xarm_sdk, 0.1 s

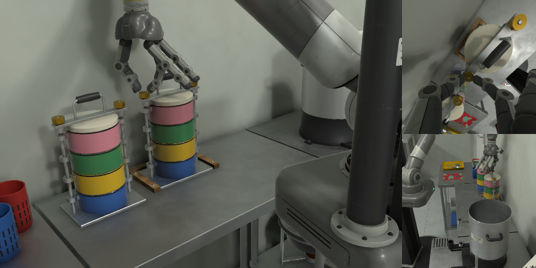R 580 273 270, 0 0 -100, -66 -75 0, 15, tips 0 -20 176, 30 125 157, 0 18 178, -30 125 157. Camera -450 570 559, 85 -37 -38, -41 -91 -4
arm.set_servo_cartesian([579.6, 272.8, 270.5, 179.9, -0.1, -41.1])
arm.set_gripper_position(85)
arm.move_thumb(0.0, -20.3, 175.7)
arm.move_index(30.3, 124.6, 157.1)
arm.move_middle(0.0, 18.3, 178.0)
arm.move_ring(-30.3, 124.8, 156.9)

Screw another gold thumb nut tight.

arm.set_servo_cartesian([579.5, 272.9, 265.0, 179.9, -0.1, -19.8])
arm.set_gripper_position(90)
arm.move_thumb(0.0, -20.7, 175.8)
arm.move_index(30.3, 125.0, 157.1)
arm.move_middle(0.0, 18.2, 177.8)
arm.move_ring(-30.3, 124.5, 157.1)
